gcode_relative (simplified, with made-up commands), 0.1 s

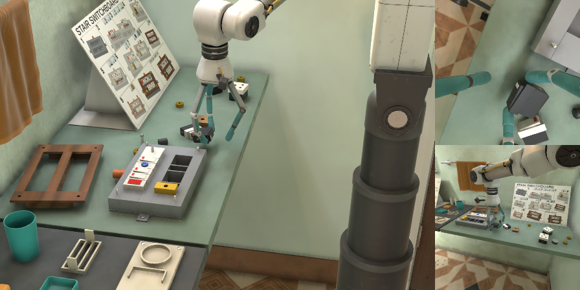R 387 -261 44, 0 0 -100, 100 -8 0, 51, tips 0 -31 199, 27 17 200, -28 17 200. Base. Camera 88 1057 779, 19 -85 -49, -98 -21 -1

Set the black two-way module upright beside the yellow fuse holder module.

G91 G1 X3.3 Y3.3 Z14.8 A3.4 B0.4 C-3.6 S35.9
